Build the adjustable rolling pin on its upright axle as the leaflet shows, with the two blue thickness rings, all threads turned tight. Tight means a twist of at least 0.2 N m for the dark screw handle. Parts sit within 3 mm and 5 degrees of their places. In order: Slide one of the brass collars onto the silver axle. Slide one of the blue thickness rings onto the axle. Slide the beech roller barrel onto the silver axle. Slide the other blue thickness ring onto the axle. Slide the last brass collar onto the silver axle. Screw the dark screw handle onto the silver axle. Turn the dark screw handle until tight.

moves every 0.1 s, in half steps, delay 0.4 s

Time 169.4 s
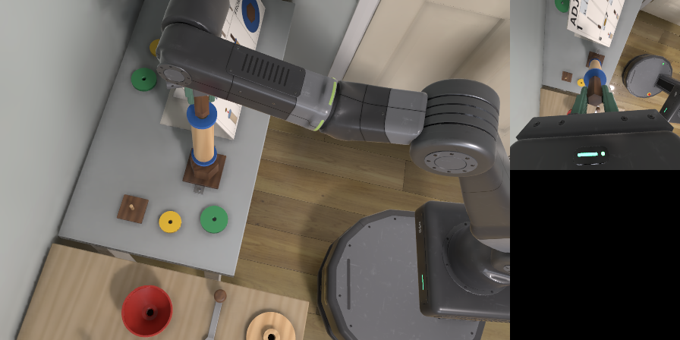C570 R489694353500600500599500489025e574637316

R502498499499602503500
R502498499501602502500
R501498497501604502500
R502498499501604502500
R500498500501602502500
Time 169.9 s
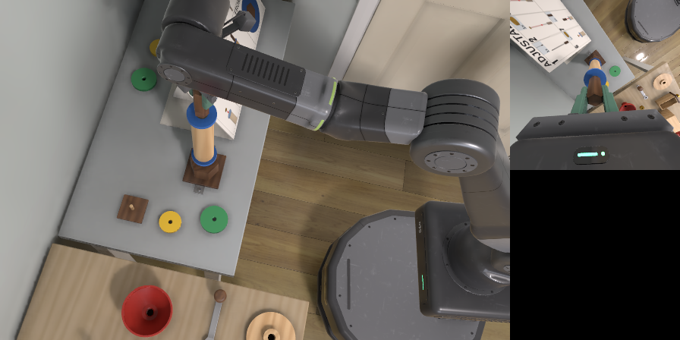C570 R489694353500600500546500411025e574637316

R500498500501602502500
R502498499501604502500
R502498499501604502500
R502498499501602502500
R502498499501602502500
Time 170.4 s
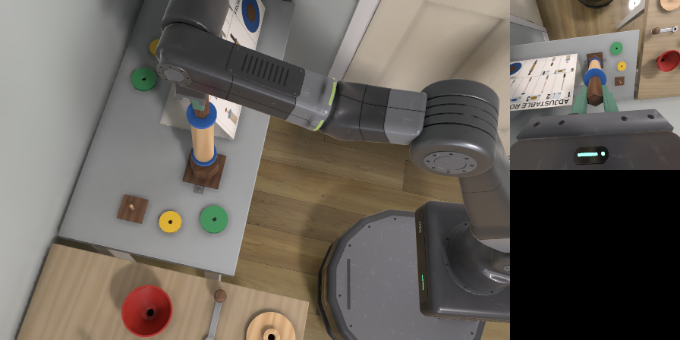C570 R489695353500600500460500408025e573637316

R503498501501604502500
R503498501501604502500
R502498499501598502500
R502498499501578502500
R502498499500558500500
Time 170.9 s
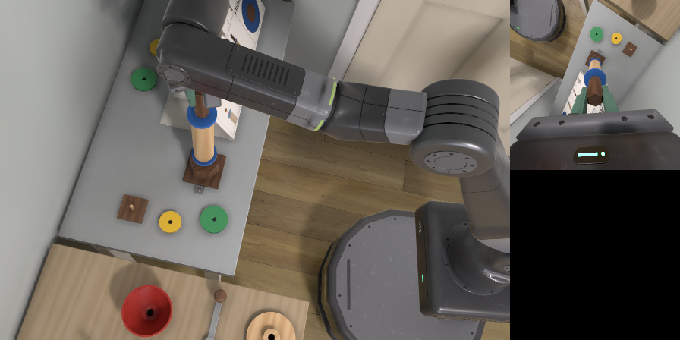C570 R489695353500600500401500483025e574637316

R502498499500548500500
R502498499500546500500
R503498501501548502500
R503498501501548502500
R503498501500548500500
